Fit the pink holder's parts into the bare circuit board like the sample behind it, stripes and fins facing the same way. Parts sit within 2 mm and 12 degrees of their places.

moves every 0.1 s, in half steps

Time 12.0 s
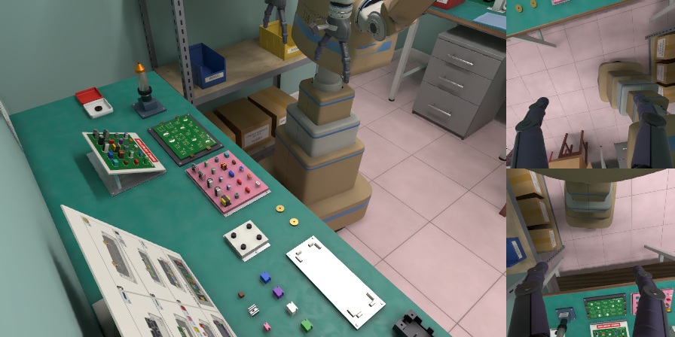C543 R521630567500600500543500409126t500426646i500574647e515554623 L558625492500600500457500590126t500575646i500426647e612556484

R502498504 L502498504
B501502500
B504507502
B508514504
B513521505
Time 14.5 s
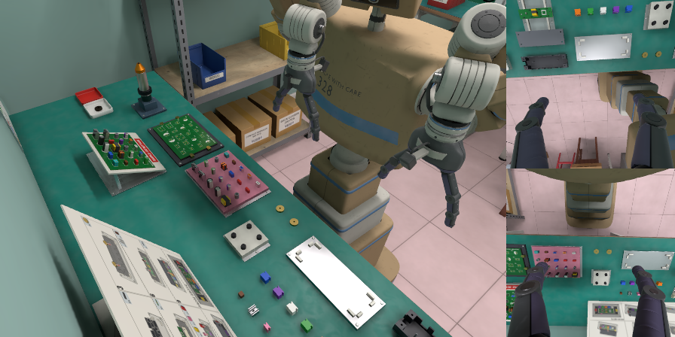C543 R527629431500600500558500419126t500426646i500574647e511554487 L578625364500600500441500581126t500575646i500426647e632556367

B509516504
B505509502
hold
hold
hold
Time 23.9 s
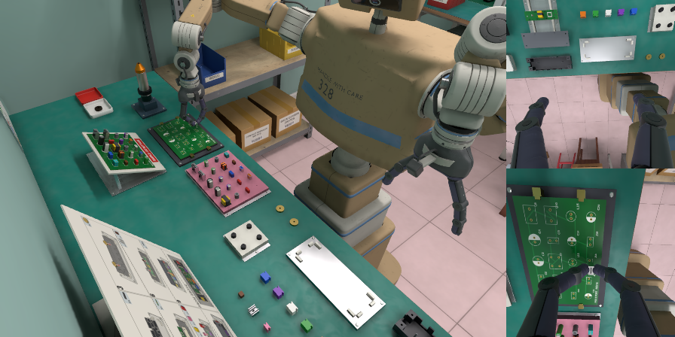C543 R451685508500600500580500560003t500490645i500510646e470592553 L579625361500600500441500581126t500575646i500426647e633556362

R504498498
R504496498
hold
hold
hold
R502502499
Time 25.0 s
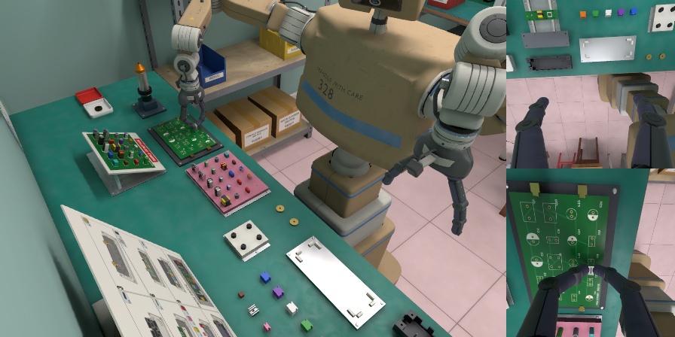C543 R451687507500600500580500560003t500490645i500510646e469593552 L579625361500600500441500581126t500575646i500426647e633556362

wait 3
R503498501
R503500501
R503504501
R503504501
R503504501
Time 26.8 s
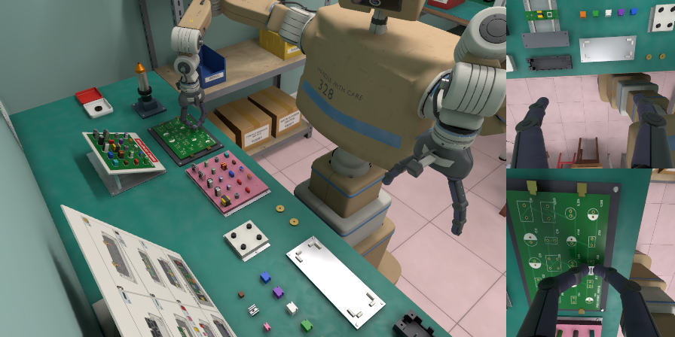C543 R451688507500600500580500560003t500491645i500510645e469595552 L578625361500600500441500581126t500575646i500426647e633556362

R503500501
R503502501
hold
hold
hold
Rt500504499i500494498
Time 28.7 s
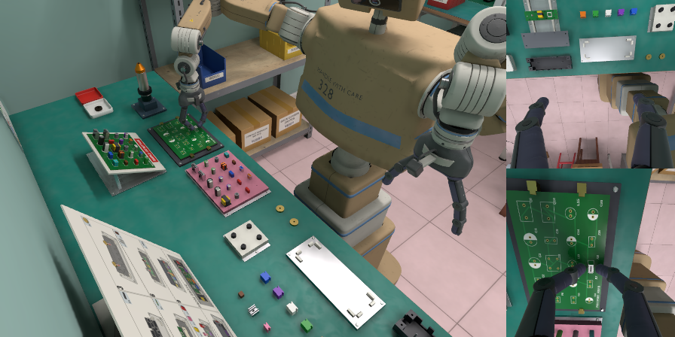C543 R451688507500600500580500560014t500484646i500515647e469595552 L579625361500600500441500581126t500575646i500426647e633556362

R528458469
R542462449t500499500
R559472428
R570486414499500498500
R576494409e487478407
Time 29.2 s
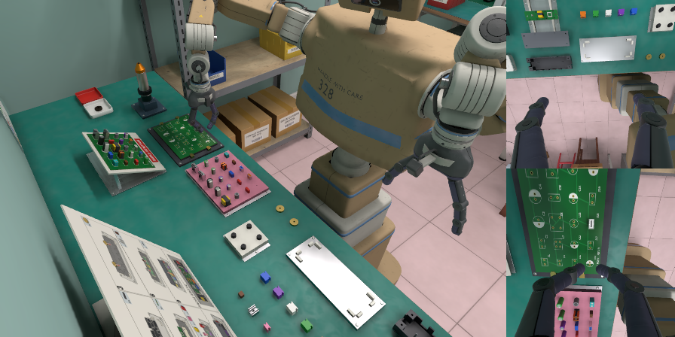C543 R461680494500600500580500560016t500483646i500516647e466590540 L579625361500600500441500581126t500575646i500426647e633556362

R576496409
R575496410
R575498410
R575498410
R575500411
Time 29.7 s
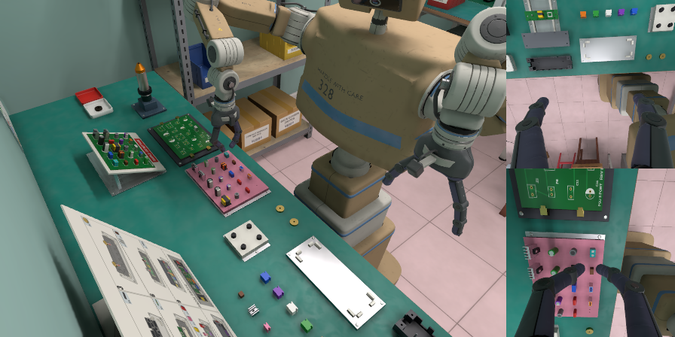C543 R483680466500600500580500560016t500483646i500516647e467587511 L579625361500600500441500581126t500575646i500426647e633556362

R575502411
R562508424e534506409
R551520439
R531526463
R516530483
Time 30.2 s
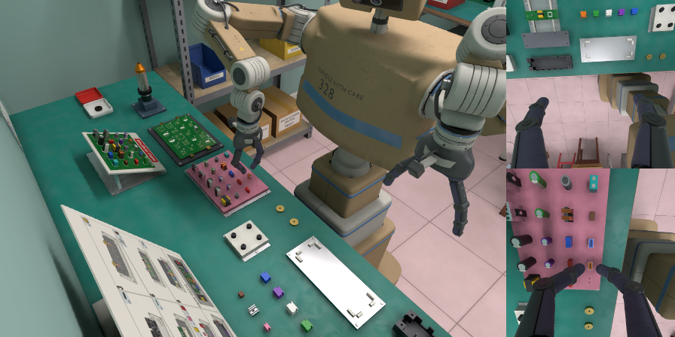C543 R498684448500600500580499560016t500483646i500516647e474590489 L579625361500600500441500581126t500575646i500426647e633556362

R505526497
R501520502
R499512503
hold
hold
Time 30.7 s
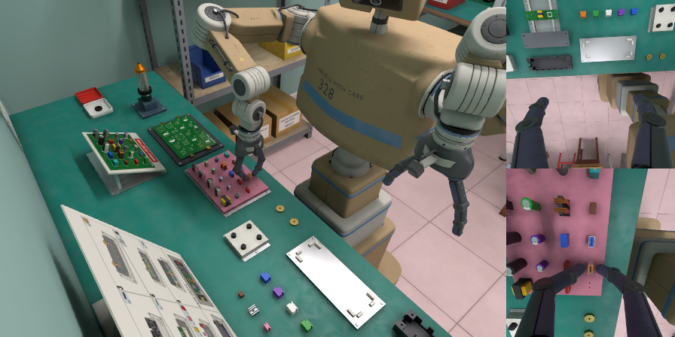C543 R499689447500600500580500560016t500483646i500516647e474594487 L579625361500600500441500581126t500575646i500426647e633556362

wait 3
R500498504
hold
R500498504
hold
hold
Rt500505500i500495500
hold
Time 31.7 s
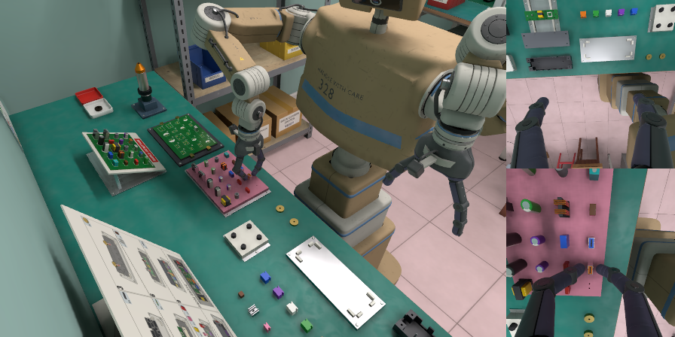C543 R499690447500600500580500560016t500483646i500516647e474594487 L579625361500600500441500581126t500575646i500426647e633556362

Ri500495500
Rt500505500i500494500
Ri500494500
Rt500501500i500497499
Rt500503498i500493496
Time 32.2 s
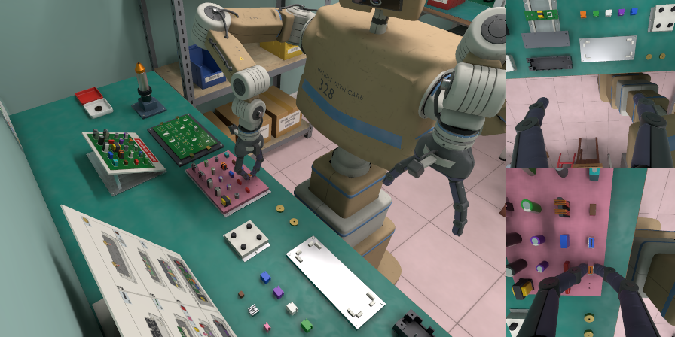C543 R499689447500600500580500560005t500489647i500510648e474593487 L579625361500600500441500581126t500575646i500426647e633556362

Rt500507496i500488494
Rt500509496i500487494
Rt500509496
hold
hold
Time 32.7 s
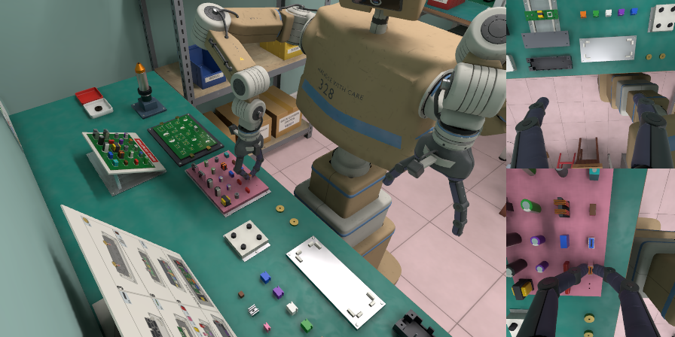C543 R499690447500600500580500560003t500489646i500509646e474594487 L579625361500600500441500581126t500575646i500426647e633556362

R499486503
R498474505
R494462512
R484454523
R467460547
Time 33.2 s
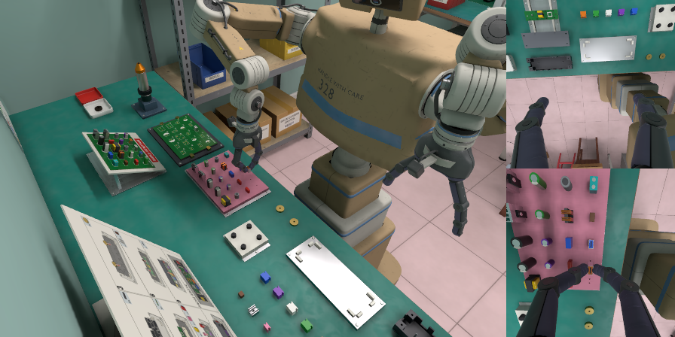C543 R497682449500600499580500560003t500490646i500509646e473589492 L579625361500600500441500581126t500575646i500426647e633556362

R448472569
R435486586e473486592
R426494597
R426496597
R424498598
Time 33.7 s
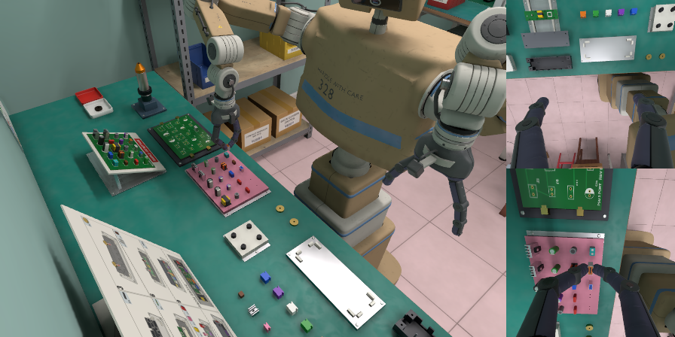C543 R480679471501600499580500560003t500490645i500509646e466586519 L579625361500600500441500581126t500575646i500426647e633556362

R425500599
R426498597
R424496598e514510591
R426498597
R426498597
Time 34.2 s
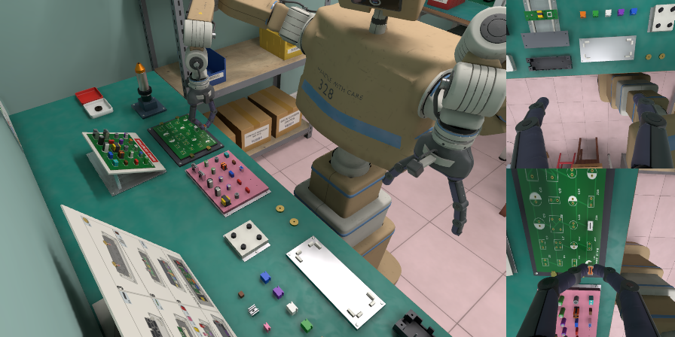C543 R459679498501600499580500560003t500490645i500509646e468590547 L579625361500600500441500581126t500575646i500426647e633556362

R430500591
R442508574
R458516555
R475522532
R491526513502500504500
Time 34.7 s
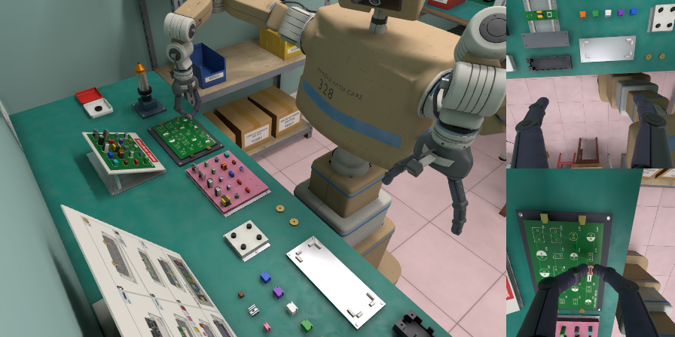C543 R446683515501600499580500560003t500490645i500509646e471595558 L579625361500600500441500581126t500575646i500426647e633556362

R499522503
R502514499
hold
hold
hold
R503498501
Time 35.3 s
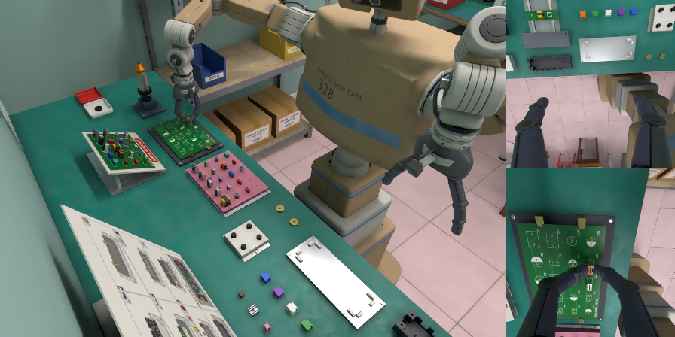C543 R445686516500600500580500560003t500490645i500509646e471597558 L579625361500600500441500581126t500575646i500426647e633556362

hold
R504502498
R504506498
R504506498
R502504499
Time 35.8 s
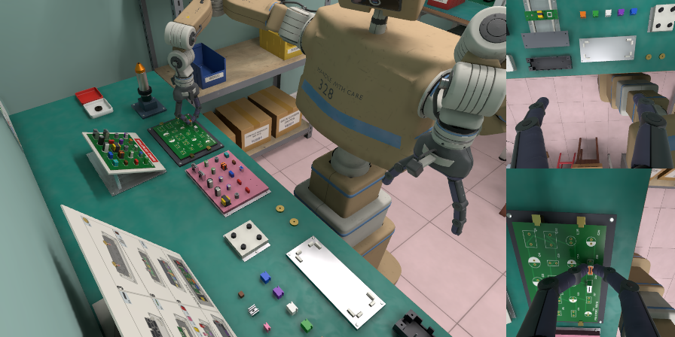C543 R445688515500600500580500560003t500490645i500509646e471597557 L579625361500600500441500581126t500575646i500426647e633556362

R502504499
R503504501
hold
hold
hold
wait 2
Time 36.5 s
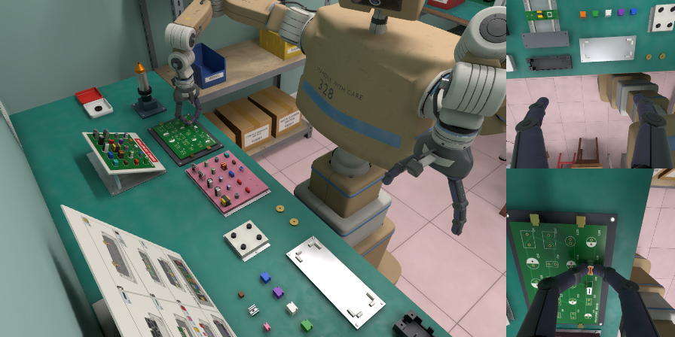C543 R445689515500600500580500560003t500490645i500509646e471598557 L579625361500600500441500581126t500575646i500426647e633556362

R504498498
hold
hold
hold
Rt500504498i500494497
Rt500501500i500499500
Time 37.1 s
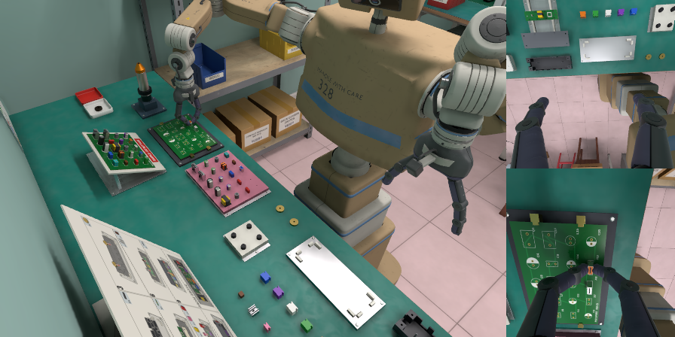C543 R445689515500600500580500560003t500490645i500509646e470598557 L579625361500600500441500581126t500575646i500426647e633556362

Rt500498500i500502500
Rt500496500i500504500
hold
Ri500503500
Ri500502500
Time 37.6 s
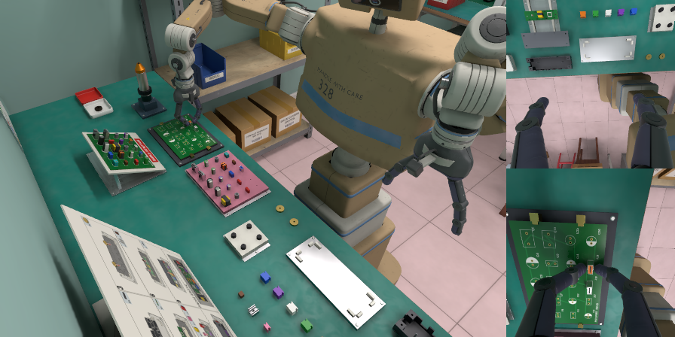C543 R446689515500600500580500560011t500485646i500513646e470598557 L579625361500600500441500581126t500575646i500426647e633556362

hold
R504490498i500501500
R505480497
R514470487t500498500i500502500e499478489
R526460470e497474484
R542460449i500501500e491476467
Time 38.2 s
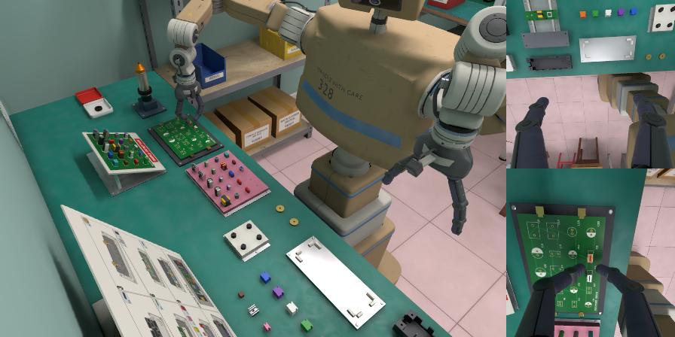C543 R448684512500600500580501560015t500484646i500516647e471594556 L579625361500600500441500581126t500575646i500426647e633556362

R559472428
R567484417
R573492410
R576496409
R575498410e487484402
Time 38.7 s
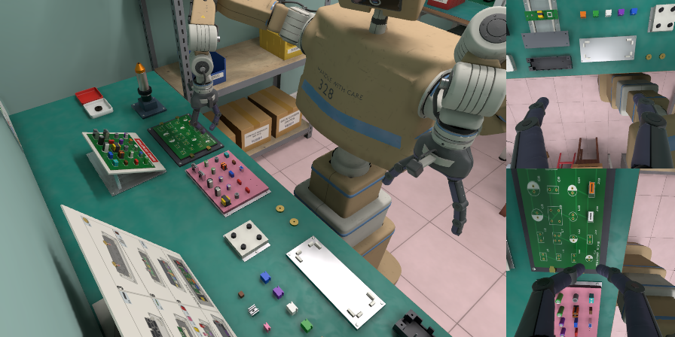C543 R464680492499600500580501560016t500483646i500516647e466589538 L579625361500600500441500581126t500575646i500426647e633556362

R575498410e494484394
R576498409e502488391
R575500410499500498500
R572502413
R562508424
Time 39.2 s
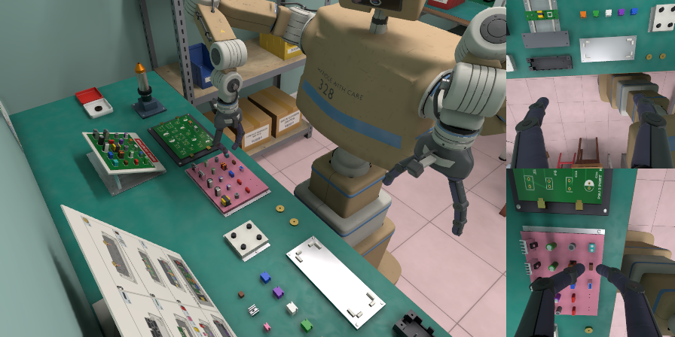C543 R485681465500600501580500560016t500483646i500516647e467587509 L579625361500600500441500581126t500575646i500426647e633556362

R548518442
R531526463
R515530484
R505528497
R501520502
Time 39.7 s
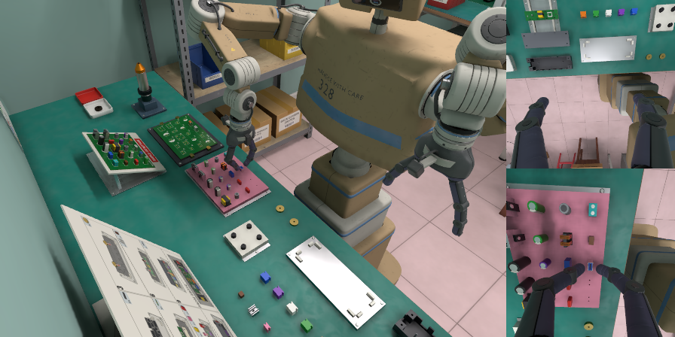C543 R493688455500600500580500560016t500483646i500516647e470592496 L579625361500600500441500581126t500575646i500426647e633556362

R501510502
hold
hold
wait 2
R500498504
R498498505
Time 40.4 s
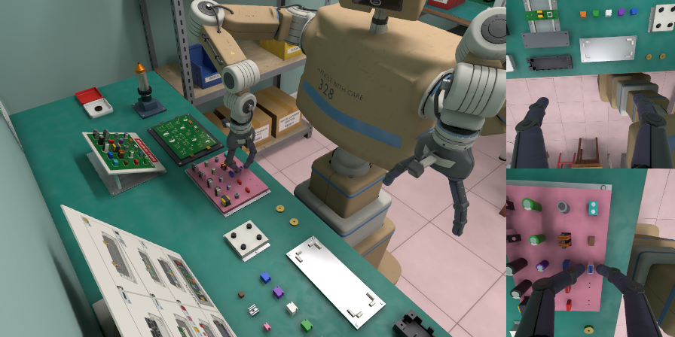C543 R493689455500600500580500560016t500483646i500516647e470593496 L579625361500600500441500581126t500575646i500426647e633556362

hold
hold
hold
Rt500504500i500495500
hold
Rt500504500i500495500
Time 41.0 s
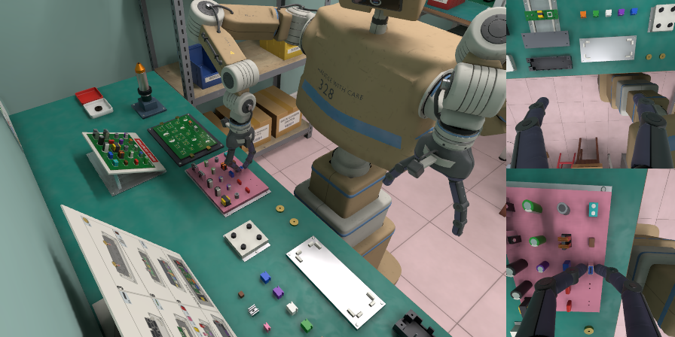C543 R492689456500600500580500560010t500486646i500513647e470593496 L579625361500600500441500581126t500575646i500426647e633556362

Rt500504500i500495500
Rt500504500i500495500
Rt500499500i500499499
Rt500502498i500495497
Rt500506497i500490495
Rt500509497i500488495
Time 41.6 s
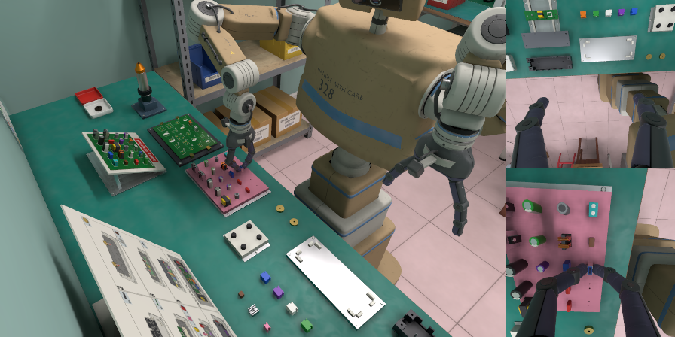C543 R492689456500600500580500560004t500488645i500509646e470593496 L579625361500600500441500581126t500575646i500426647e633556362

Rt500508497
R501492502
R502482504
R497468508
R489456514e499468522
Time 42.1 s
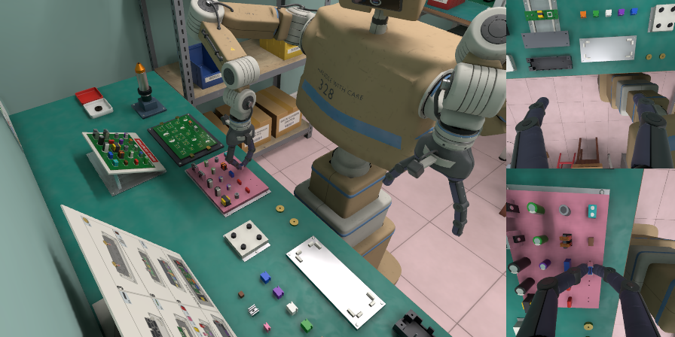C543 R493687456500600500580500560003t500489645i500509646e470591498 L579625361500600500441500581126t500575646i500426647e633556362

R477456531e494466543
R459466555e484476569
R442478574e480488589
R434490584e483498599
R430496591e489506603
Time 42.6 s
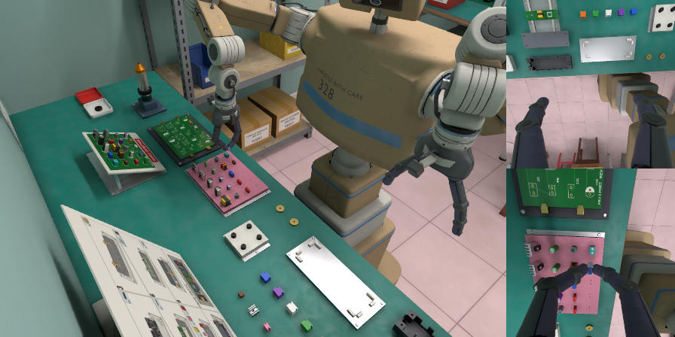C543 R480679471500600500580500560003t500489645i500509646e466586517 L579625361500600500441500581126t500575646i500426647e633556362

R429498593e496508604
R430498591
R432500585
R437504578
R452512562
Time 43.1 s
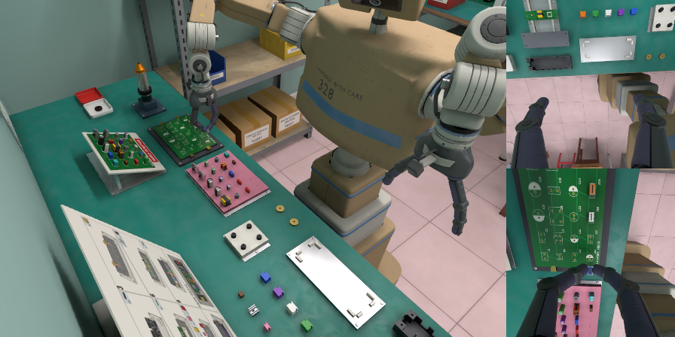C543 R462679494501600499580500560003t500489645i500509646e467590543 L579625361500600500441500581126t500575646i500426647e633556362

R469520541
R487526519
R496526506
R501518502
R502510499
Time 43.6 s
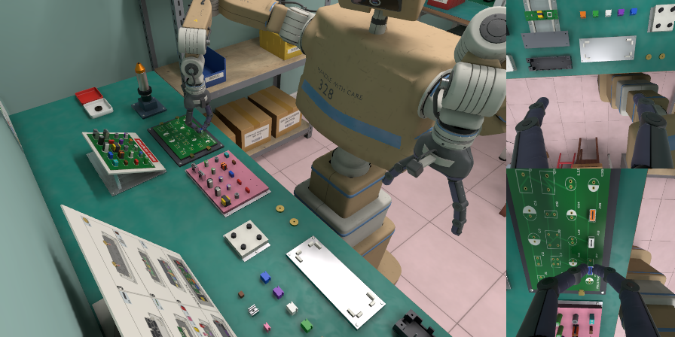C543 R457685500500600500580500560003t500489645i500509646e467594547 L579625361500600500441500581126t500575646i500426647e633556362

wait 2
R503496501
hold
R503500501
R503504501
R503506501
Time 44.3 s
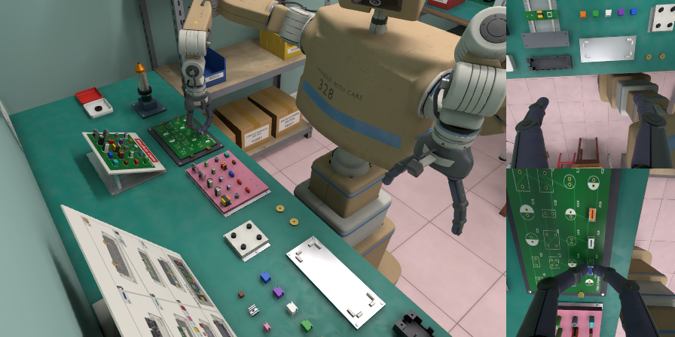C543 R457687500500600500580500560003t500489645i500509646e467594547 L579625361500600500441500581126t500575646i500426647e633556362

R502506499
R502506499
R503504501
R501502502
hold
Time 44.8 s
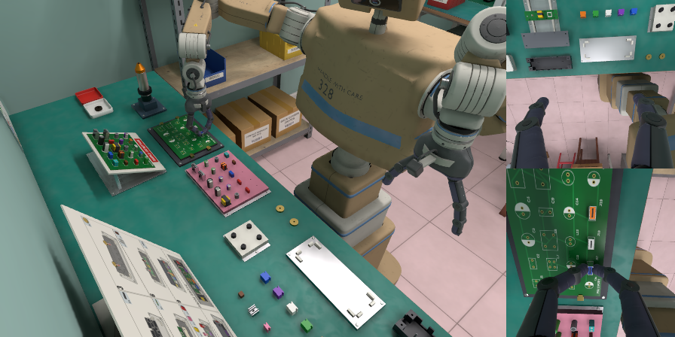C543 R457689499500600500580500560003t500489645i500509646e466595546 L579625361500600500441500581126t500575646i500426647e633556362

hold
hold
hold
R503498501
R504498498
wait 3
Rt500504499i500494498
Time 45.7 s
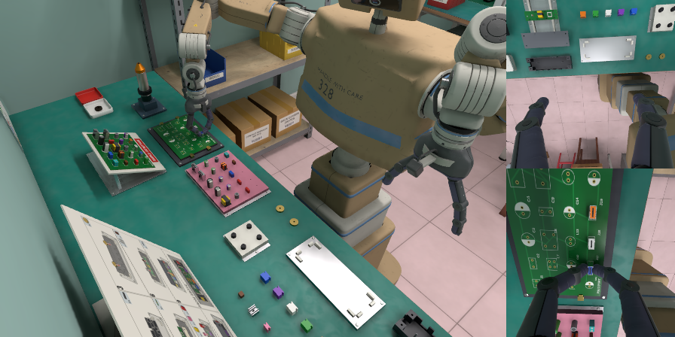C543 R457689499500600500580500560003t500489645i500509646e466595546 L579625361500600500441500581126t500575646i500426647e633556362

Rt500499500i500499500
R503498501t500498500i500502500
Rt500497500i500503500
hold
hold
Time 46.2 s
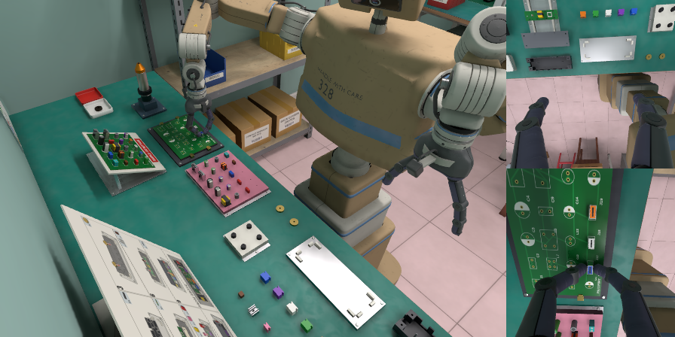C543 R457689499500600500580500560009t500486646i500512646e466595546 L579625361500600500441500581126t500575646i500426647e633556362

Ri500502500
Rt500499500i500502500
R502490499500498500500i500502500
R504480498500496500500
R511470490500482500500t500494500i500506500e501480493
R521460479500462500500e501468484
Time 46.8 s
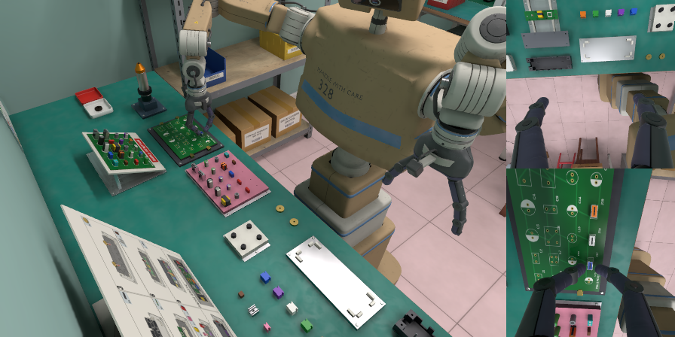C543 R458687499500600500578500562013t500485646i500514646e467593546 L579625361500600500441500581126t500575646i500426647e633556362

R534460464500438500500
R543474451500418500500
R547486445500408500500
R549494444500406500500
R552498442499402498500e497486428
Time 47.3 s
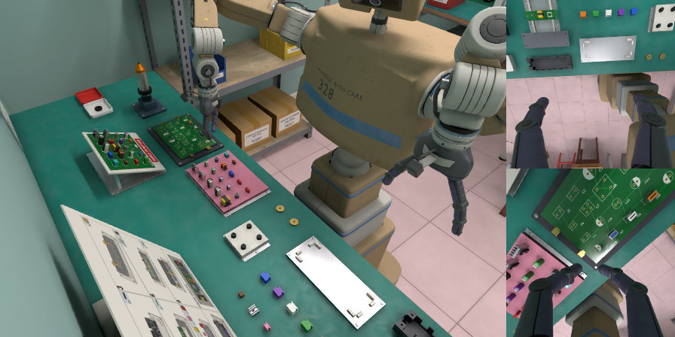C543 R469680485500600500513500599024t500479646i500520646e466587533 L579625361500600500441500581126t500575646i500426647e633556362

R551502445499402498500e501482431
R547508449497410499500e503494432
R538518458498428501500
R525526473500450500500
R512530488499476498500
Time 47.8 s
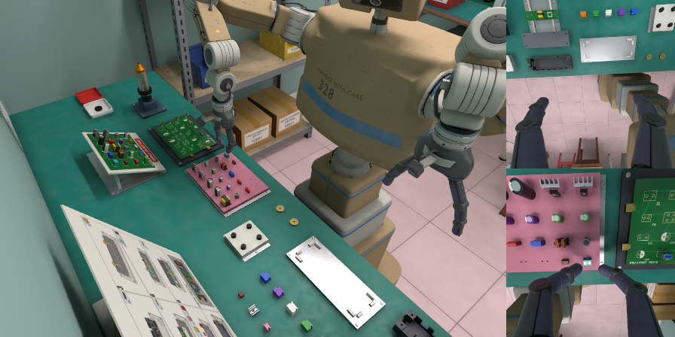C543 R480684473500600501443499582024t500479646i500520646e466586517 L579625361500600500441500581126t500575646i500426647e633556362

R505528497497492499500
R503520501498498501500
R501512502
hold
hold
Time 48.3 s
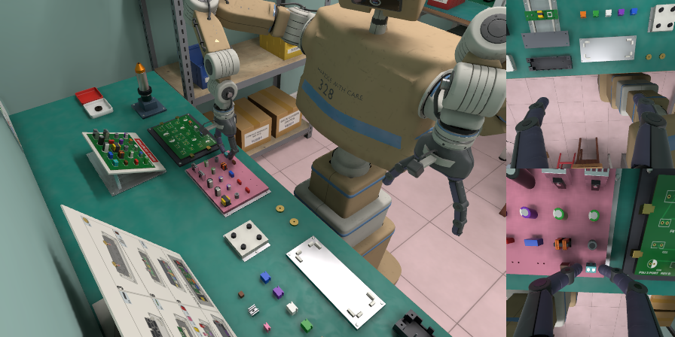C543 R480689472500600500440500580024t500479646i500520646e465590515 L579625361500600500441500581126t500575646i500426647e633556362

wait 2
Rt500504500i500496500
hold
Rt500504500i500496500
Rt500504500i500495500
Rt500504500
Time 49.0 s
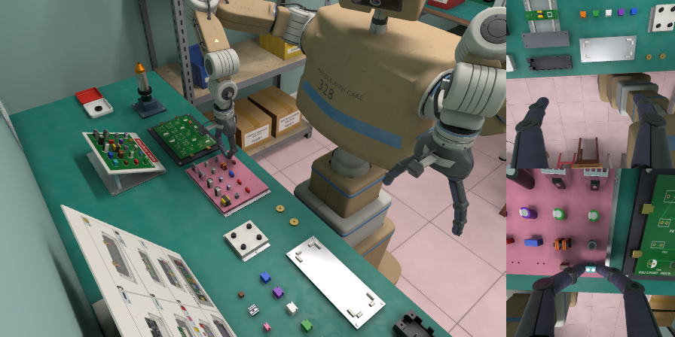C543 R480689472500600500440500580014t500484646i500515647e465590515 L579625361500600500441500581126t500575646i500426647e633556362

Rt500501500i500498500
Rt500502499i500496498
Rt500505498i500491496
Rt500508497i500487495
Ri500489496
Rt500508497i500488496
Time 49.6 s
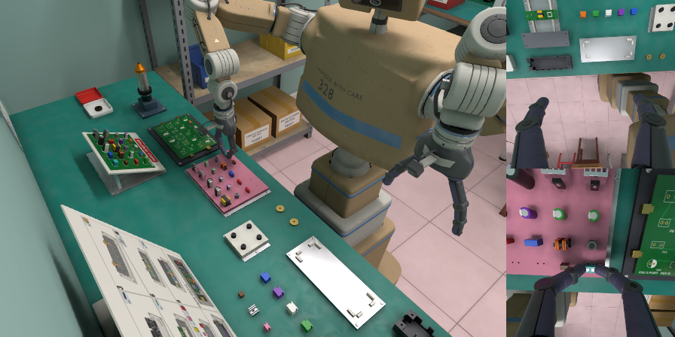C543 R480689472500600500440500580011t500485646i500513646e465590515 L579625361500600500441500581126t500575646i500426647e633556362

hold
hold
R502486504
R499474503
R488462503
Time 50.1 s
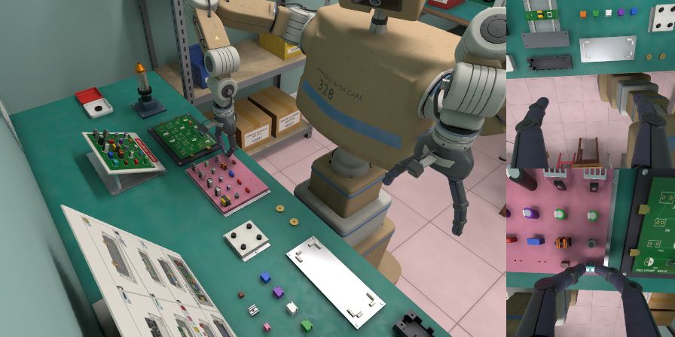C543 R480687472500600500440500580011t500485646i500513646e465589516 L579625361500600500441500581126t500575646i500426647e633556362

R471454505
R440458508
R410470511
R392486515
R386496516
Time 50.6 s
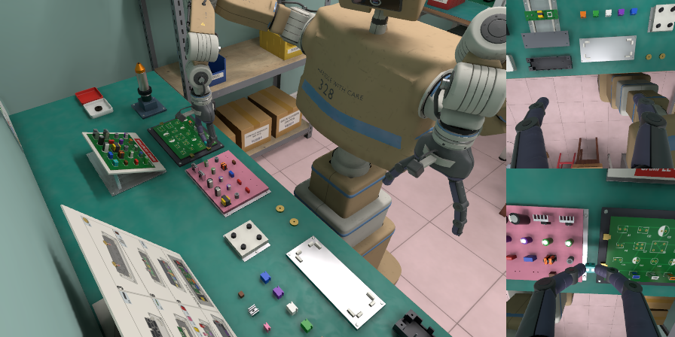C543 R462679474501600500440501580011t500485646i500513646e466585523 L579625361500600500441500581126t500575646i500426647e633556362

R400508514
R427518510
R459524506
R484526503
R497524504
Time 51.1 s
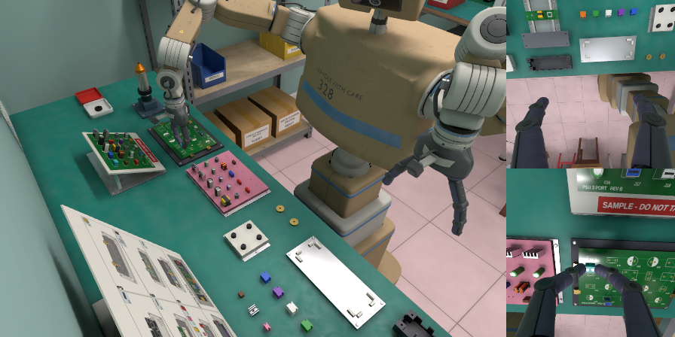C543 R444684477501600500440500580011t500485646i500513646e465590521 L579625361500600500441500581126t500575646i500426647e633556362

R501516502
hold
hold
hold
R503500501
R501504502
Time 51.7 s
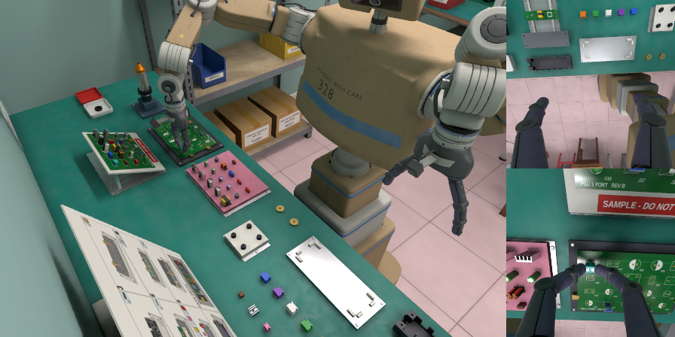C543 R444687477500600500440500580011t500485646i500513646e464591521 L579625361500600500441500581126t500575646i500426647e633556362

R501506502e496516497
R501506502e496518497
R502506504e497516495
R502504504e498512496
R504504503e497516499
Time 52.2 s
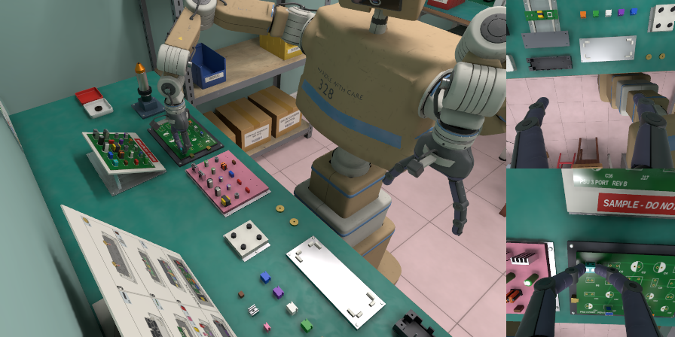C543 R444688477500600500440500580011t500485645i500513646e464594521 L579625361500600500441500581126t500575646i500426647e633556362

Re498512496
R501504502
hold
hold
R502502504
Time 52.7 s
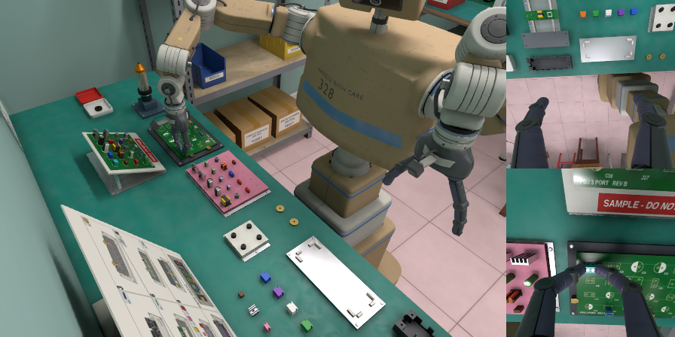C543 R444688477500600500440500580011t500486645i500513646e463595522 L579625361500600500441500581126t500575646i500426647e633556362

R501496502
hold
R501500502
R502502504
R502504504
